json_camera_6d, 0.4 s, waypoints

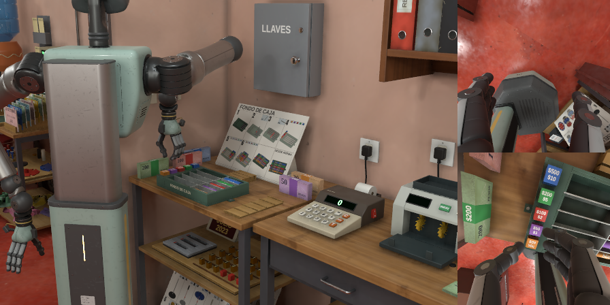R -236 8 2230, 1 97 25, 87 12 -47, 31, tips 0 -25 145, 23 23 146, 0 23 146, -23 24 146. L -762 408 2096, 0 96 27, 39 -24 89, 126, tips 0 76 145, 23 -74 147, 0 -74 147, -23 -74 147. Base. Camera 1518, 0 -96 -26
{"right": {"position": [-0.236, 0.008, 2.230], "rotation": [0.484, -0.226, 0.845, 0.875, 0.117, -0.470], "gripper": 0.031, "thumb": [0.000, -0.025, 0.145], "index": [0.023, 0.023, 0.146], "middle": [0.000, 0.023, 0.146], "ring": [-0.023, 0.024, 0.146]}, "left": {"position": [-0.762, 0.408, 2.096], "rotation": [-0.919, -0.105, 0.380, 0.394, -0.243, 0.886], "gripper": 0.126, "thumb": [0.000, 0.076, 0.145], "index": [0.023, -0.074, 0.147], "middle": [0.000, -0.074, 0.147], "ring": [-0.023, -0.074, 0.147]}, "base": [0.000, 0.000, 0.000]}

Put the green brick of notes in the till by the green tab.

{"right": {"position": [-0.309, 0.001, 2.348], "rotation": [0.744, -0.177, 0.645, 0.661, 0.336, -0.671], "gripper": 0.031, "thumb": [0.000, -0.026, 0.145], "index": [0.023, 0.024, 0.147], "middle": [0.000, 0.024, 0.146], "ring": [-0.023, 0.024, 0.146]}, "left": {"position": [-0.762, 0.408, 2.097], "rotation": [-0.919, -0.105, 0.380, 0.394, -0.243, 0.886], "gripper": 0.126, "thumb": [0.000, 0.076, 0.145], "index": [0.023, -0.074, 0.147], "middle": [0.000, -0.074, 0.147], "ring": [-0.023, -0.074, 0.147]}, "base": [0.000, 0.000, 0.000]}
